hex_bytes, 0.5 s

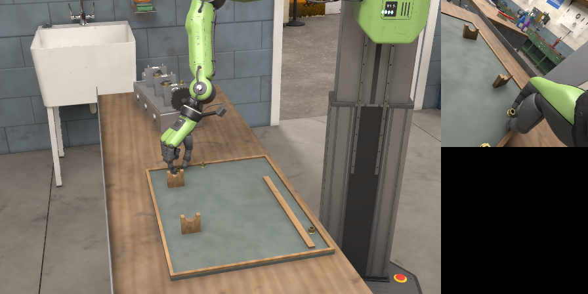R -126 676 1300, -1 100 2, -75 1 -66, 12, tips 15 27 124, 15 66 125, 6 44 74, -10 40 66. Base. Camera 1562, -1 43 90, 100 1 0

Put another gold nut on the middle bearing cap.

7FE7FC806800800800F2F7FE8418008027CE800800800800800800800800800800
